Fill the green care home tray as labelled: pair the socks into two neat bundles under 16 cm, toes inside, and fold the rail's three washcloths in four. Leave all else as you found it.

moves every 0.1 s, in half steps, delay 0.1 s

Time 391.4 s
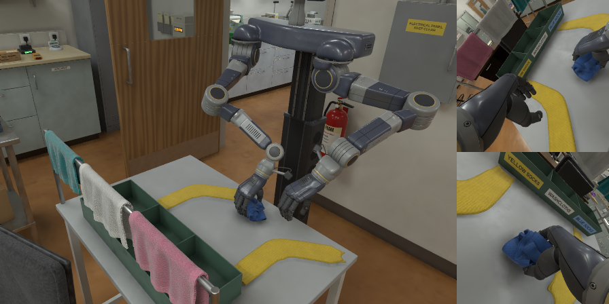C527 R523694507500600500421500439041t515518624i521573625m504575625r488572622l472574609e486605559 L553660462500600500598500521040t515480625i521426625m504426625r488425621l473423609e645586499

hold
Rt500501500i500498500m500498500r500497500l500497500
hold
Rr500498500l500498500
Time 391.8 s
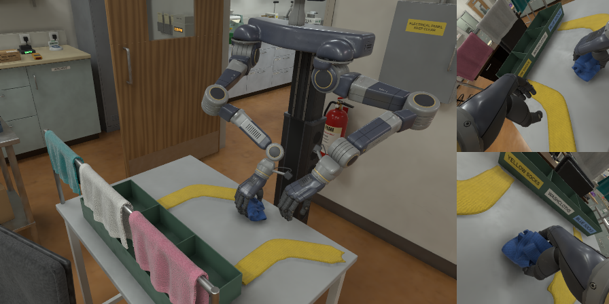C527 R523694507500600500421500439039t515517624i521571625m504571625r488567622l472568609e486605559 L553660462500600500598500521040t515480625i521426625m504426625r488425621l473423609e645586499

Ri500498500m500499500
Rm500499500r500498500l500499500
hold
Rm500499500l500499500
Rm500499500
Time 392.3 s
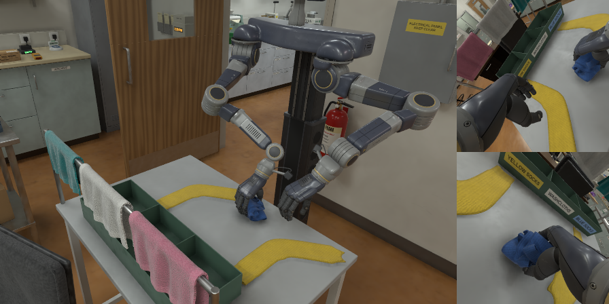C527 R523694507500600500421500439037t515517624i521569625m504569625r488564622l472566609e486605559 L553660462500600500598500521040t515480625i521426625m504426625r488425621l473423609e645586499

hold
Rm500499500
Rr500499500
Rl500499500
hold
R500496503
R500490503
R499480502i500499500
R497466500m500499500
R496454502i500499500
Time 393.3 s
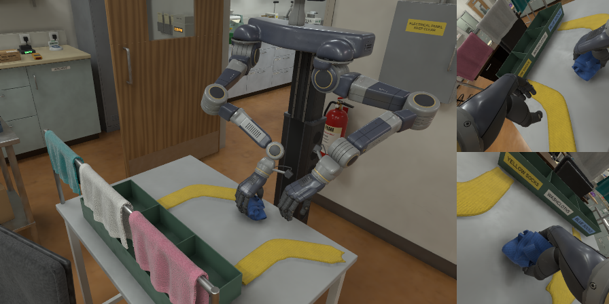C527 R523692507500600500421500439037t515517624i521569625m504569625r488564622l472565609e485604559 L553660462500600500598500521040t515480625i521426625m504426625r488425621l473423609e645586499

R496450502t500502500r500499500
R492452501499500502500i500499500
R484454501
R478456499499498502500i500498500m500499500l500499500
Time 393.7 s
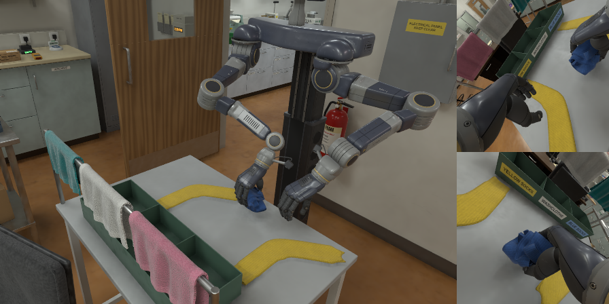C527 R522682506500600499421499439035t515518624i521568625m504568625r488563622l472565609e482598559 L553660462500600500598500521040t515480625i521426625m504426625r488425621l473423609e645586499

R470456497499498502500r500499500
R465458496498500503500
R462462497t500502500m500499500
R464468498499498502500
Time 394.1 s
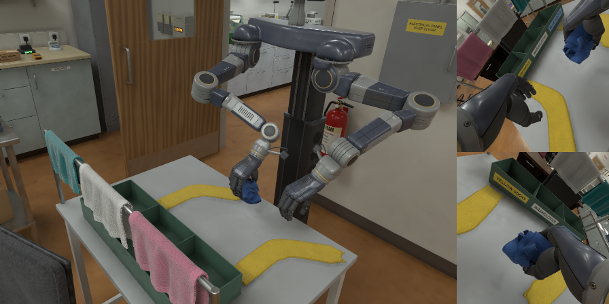C527 R516672505498600498422497438034t515518624i521567625m504567625r488562622l472564609e476592560 L553660462500600500598500521040t515480625i521426625m504426625r488425621l473423609e645586499

R471476498i500499500r499499500e478490513
R483486500m500499500l500499500
Rt500502500i500498500
Rr500499499
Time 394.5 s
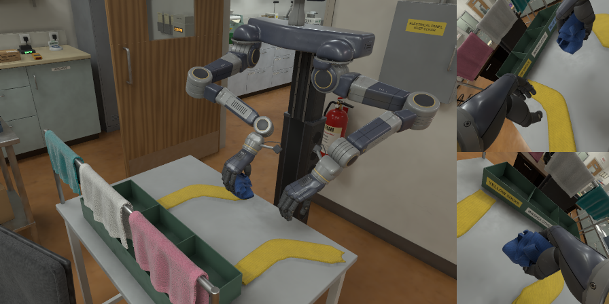C527 R509667504498600498422497437033t515519624i521567625m504567625r487562622l472563609e470589563 L553660462500600500598500521040t515480625i521426625m504426625r488425621l473423609e645586499

Rm500499500l501499500
Rt500502500r500499500
Ri500498500m500499500r500499500
Rt500502500l500499500
Rt500503500m500499500r500498500
Ri500498500m500498500l500499500
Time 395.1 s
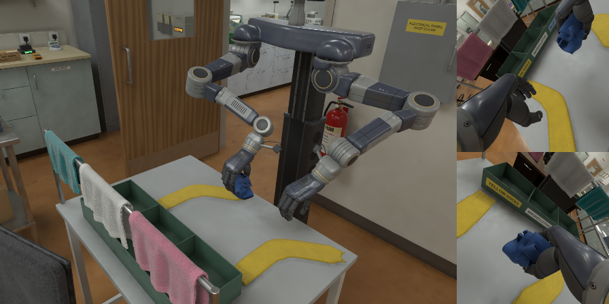C527 R510667504497600498422497437029t516521625i521565626m504565625r487560622l473561609e471589563 L553660462500600500598500521040t515480625i521426625m504426625r488425621l473423609e645586499

Rl500499500
Rt499503500i500498500r500498500l500498500
Ri500498500m500498500
Ri500497500
Rt500504500m500498500r500498500l500498500
Rt500504499i500497499
Rt500504499i500497499m500498500r500498500l500498500
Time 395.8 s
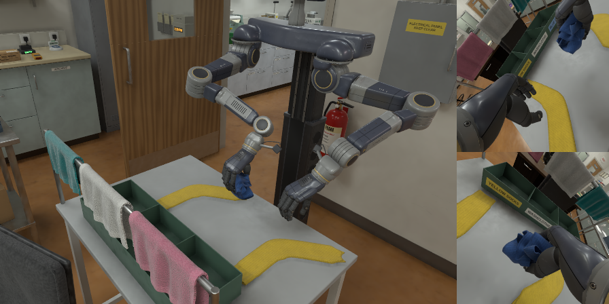C527 R510667504497600498422497437026t515522625i521563626m504563626r487557622l472559609e471589563 L553660462500600500598500521040t515480625i521426625m504426625r488425621l473423609e645586499

Rt500504499i500497499r501498500
Rm500498500
hold
hold
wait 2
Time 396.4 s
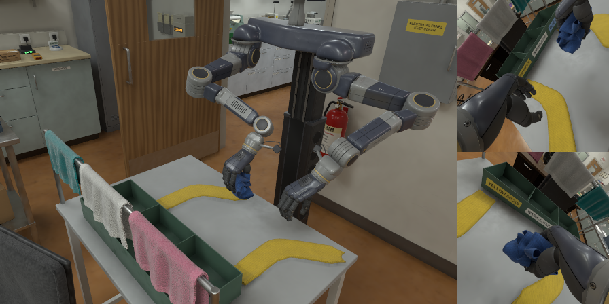C527 R510667504497600498422497437023t515524624i521562625m504561626r488555622l472557609e471589563 L553660462500600500598500521040t515480625i521426625m504426625r488425621l473423609e645586499

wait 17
R496498502
R493496502
R489496502499500502500
R482494501
R474492501
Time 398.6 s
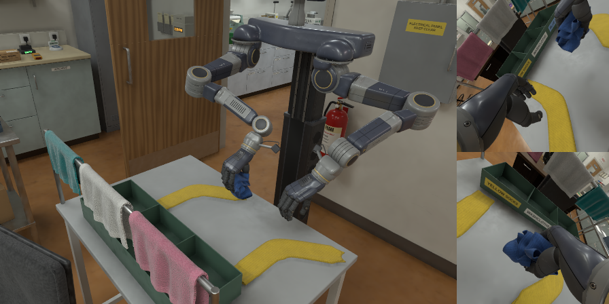C527 R508667504497600498422496437023t515524624i521562625m504561626r488555622l472557609e470589563 L553660462500600500598500521040t515480625i521426625m504426625r488425621l473423609e645586499

R467492500499500502500
R458492499
R452490497499498502500
R445488496498498503500
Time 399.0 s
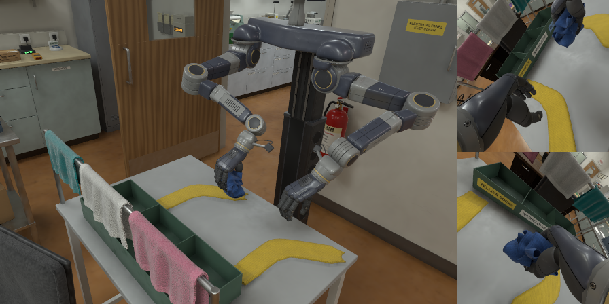C527 R499665503496600497422495437023t515524624i521562625m504561626r488555622l472557609e464586567 L553660462500600500598500521040t515480625i521426625m504426625r488425621l473423609e645586499

R441488496
R438488496496498502500
R435488496
R435490496498498503500
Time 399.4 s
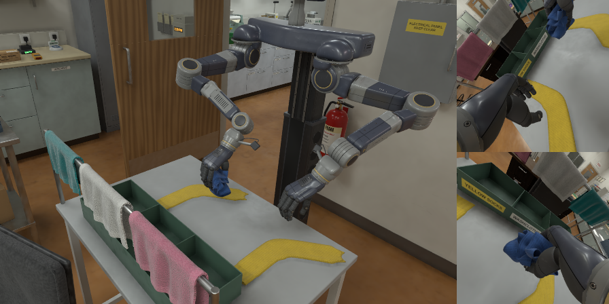C527 R488663501494600495423493436022t515524624i521562625m504561626r488555622l472557609e459583572 L553660462500600500598500521040t515480625i521426625m504426625r488425621l473423609e645586499

R436490495
R436492495498500503500
R435494496498500503500
R435496496498498503500
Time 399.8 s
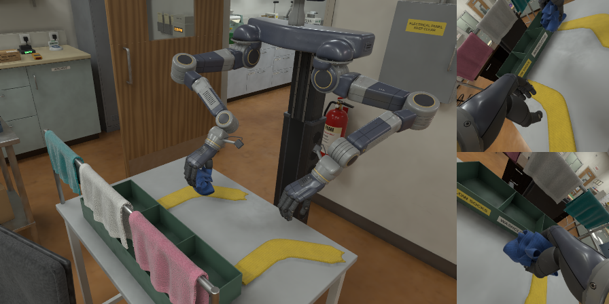C527 R474661500493600494424490436022t515524624i521562625m504561626r488555622l472557609e454580577 L553660462500600500598500521040t515480625i521426625m504426625r488425621l473423609e645586499

R435496496496498502500e484500525
R434496495e484504528
R432498497499500502500
R428500496498498503500
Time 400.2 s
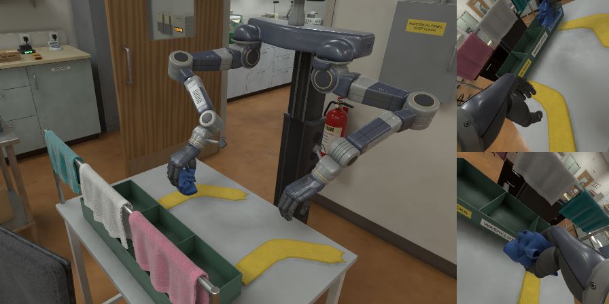C527 R460661498491599492425488435022t515524624i521562625m504561626r488555622l472557609e451580583 L553659462500600500598500521040t515480625i521426625m504426625r488425621l473423609e645586499

R425500496
R421500496
R421500496
R422502497499498502500
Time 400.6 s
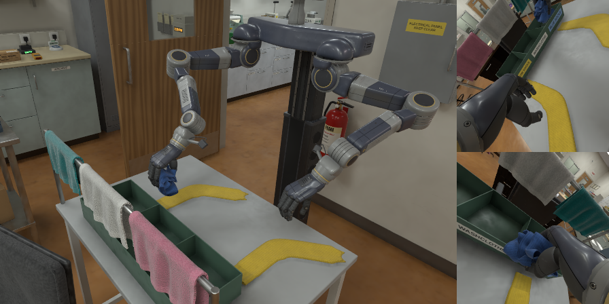C527 R443661497490599491426487435022t515524624i521562625m504561626r488555622l472557609e448579587 L553660462500600500598500521040t515480625i521426625m504426625r488425621l473423609e645586499

R422502497
R425504496
R432504497497500500500
R440506497496498502500
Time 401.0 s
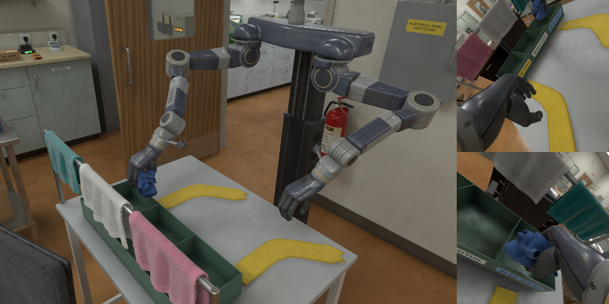C527 R424662495490599491426486434022t515524624i521562625m504561626r488555622l472557609e448581589 L553660462500600500598500521040t515480625i521426625m504426625r488425621l473423609e645586499

R445506496
R455506496
R466510495499500502500
R476524495
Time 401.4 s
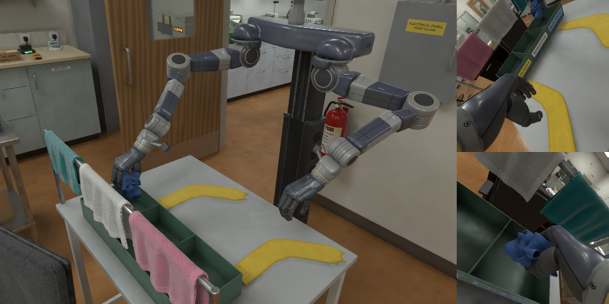C527 R414664494489599489427485433022t515524624i521562625m504561626r488555622l472557609e449583588 L553660462500600500598500521040t515480625i521426625m504426625r488425621l473423609e645586499

R484538495
R488556496
R490566497
R496564499
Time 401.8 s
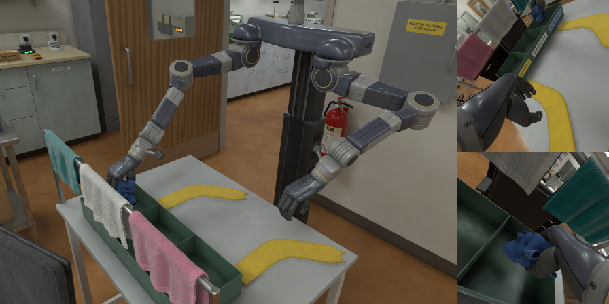C527 R409672492489599489427484433022t515524624i521562625m504561626r488555622l472557609e453590583 L553660462500600500598500521040t515480625i521426625m504426625r488425621l473423609e645586499

R499552502
R500542503
R500534503
R500526503
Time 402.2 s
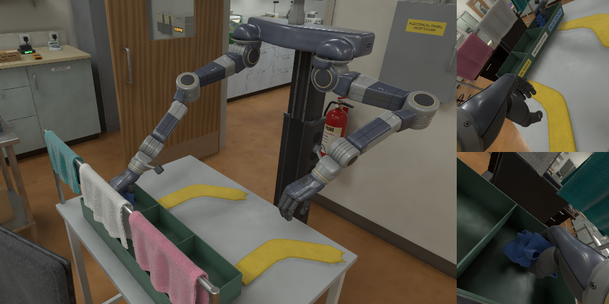C527 R408685491489599489427484433022t515524624i521562625m504561626r488555622l472557609e460600578 L553660462500600500598500521040t515480625i521426625m504426625r488425621l473423609e645586499

R502518504
R502512504e512516494
R501506506e507510498
R502500504e504506498
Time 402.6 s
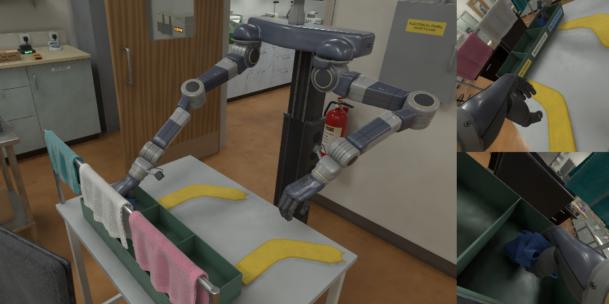C527 R408690491488599489427484433022t515524624i521562625m504561626r488555622l472557609e465605576 L553660462500600500598500521040t515480625i521426625m504426625r488425621l473423609e646586499

Re504502498
hold
hold
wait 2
R504496505
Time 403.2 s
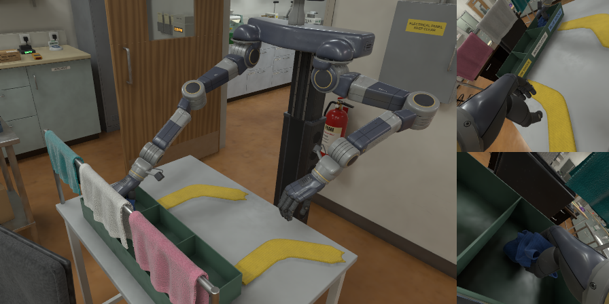C527 R408690491488599489427484433022t515524624i521562625m504561626r488555622l472557609e465606575 L553660462500600500598500521040t515480625i521426625m504426625r488425621l473423609e646586499

hold
R504496505500498500500
hold
hold
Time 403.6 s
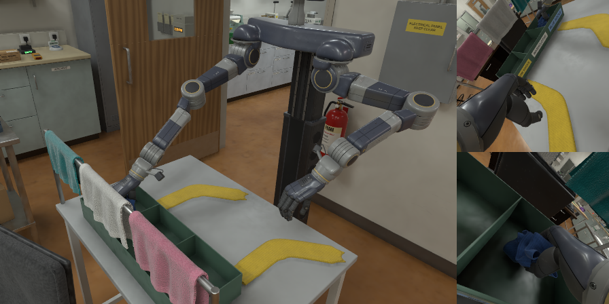C527 R409690491489599489427484433022t515524624i521562625m504561626r488555622l472557609e464605576 L553660462500600500598500521040t515480625i521426625m504426625r488425621l473423609e646586499

Rt500502500
R501498506t500492501i500510502m499512502r499513503l498512502
Rt500473500i500532501m499534501r499534503l497535499
Rt501467497i500539498m500546497r500546499l499541494
Rt500470495i500534494r501541494l501531491
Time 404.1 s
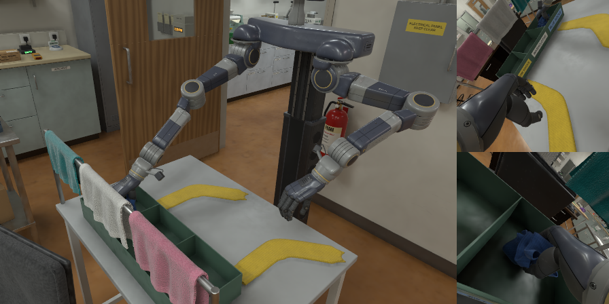C527 R408690491489599489428484433046t515514626i521575628m504575628r487570625l470572611e464606576 L553660462500600500598500521040t515480625i521426625m504426625r488425621l473423609e646586499

Ri500520495m501518496l502515493
Rt501492498i500509497m500506498l502510494
hold
Rt500499500
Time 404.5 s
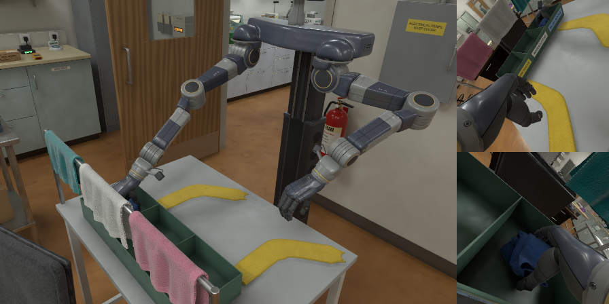C527 R408690491489599489428484433096t515484621i521610622m504610623r488611620l471605602e464606576 L553660462500600500598500521040t515480625i521426625m504426625r488425621l473423609e646586499

Rl500501499
hold
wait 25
R502492504
R502484504
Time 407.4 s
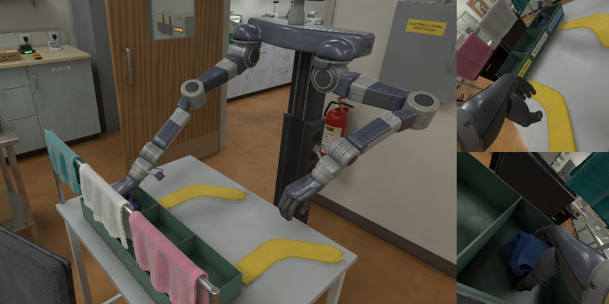C527 R408690491489599489428484433096t515483621i521610622m504611623r488611619l472608599e464606576 L553660462500600500598500521040t515480625i521426625m504426625r488425621l473423609e646586499

R502472504
R504460505
R504448505
R505440506
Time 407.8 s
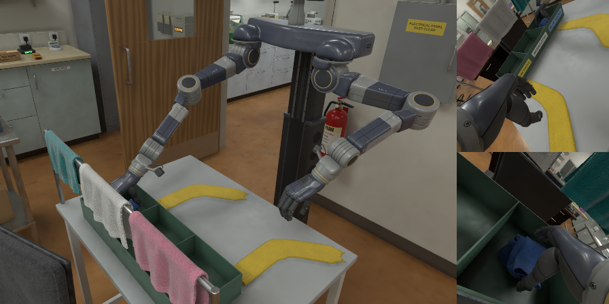C527 R408684491488599489428484433096t515483621i521610622m504611623r488611619l472608599e457598580 L553660462500600500598500521040t515480625i521426625m504426625r488425621l473423609e646586499

R508434509
R512430511
R518430513
R524434515
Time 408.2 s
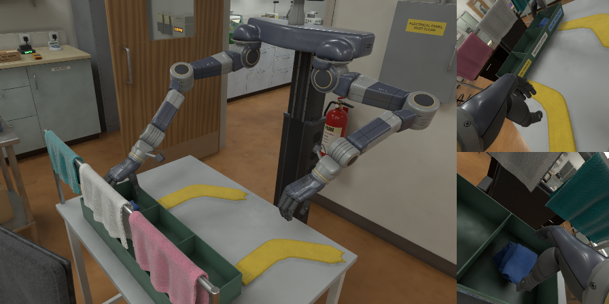C527 R410669492488599489428484433096t515483621i521610622m504611623r488611619l472608599e450586586 L553660462500600500598500521040t515480625i521426625m504426625r488425621l473423609e646586499

R527446518501500498500
R530458517
R535468516504500495500
R541476516505500494500
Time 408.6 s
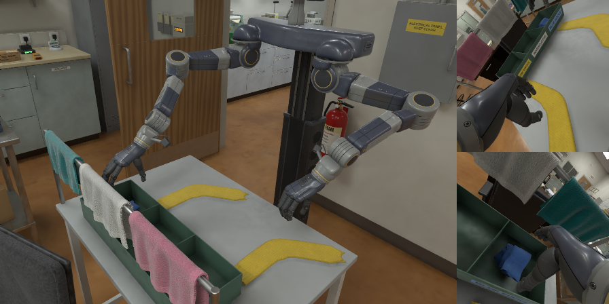C527 R415659495489599489427484433096t515483621i521610622m504611623r488611619l472608599e447580590 L553660462500600500598500521040t515480625i521426625m504426625r488425621l473423609e646586499

R546480515505498494500
R555482514506498492500
R562484514508500493500
R565484514506500495500
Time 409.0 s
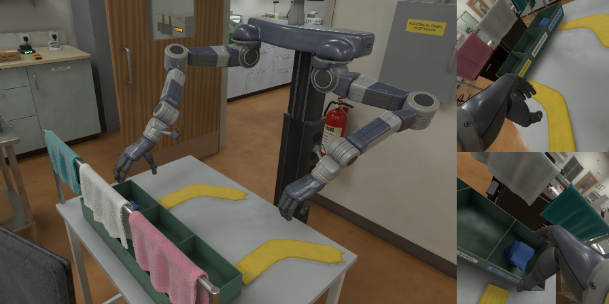C527 R427654499494600494427492432096t515483621i521610622m504611623r488611619l472608599e446573593 L553660462500600500598500521040t515480625i521426625m504426625r488425621l473423609e646586499

R570488513505498494500
R570492513505498494500
R565496514505498494500
R554496511504500495500
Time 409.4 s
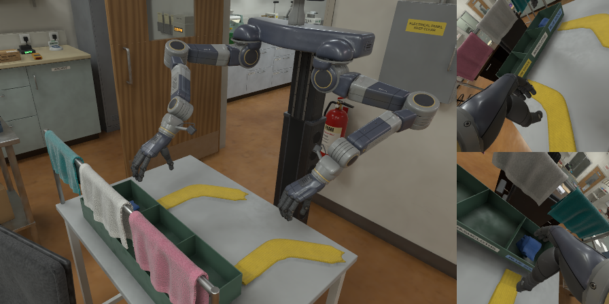C527 R441652501498600497427496431096t515483621i521610622m504611623r488611619l472608599e446571592 L553660462500600500598500521040t515480625i521426625m504426625r488425621l473423609e646586499

R537496508502500497500
R521498506
hold
hold
